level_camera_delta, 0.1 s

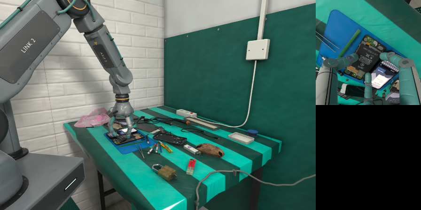R -157 294 708, 0 100 0, -61 0 80, 60, tips 0 -36 146, 35 19 146, -34 19 146. Camera 1077, 0 22 97, 100 1 0

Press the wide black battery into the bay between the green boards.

R499502501500500500485t500508498i489493497m511493497
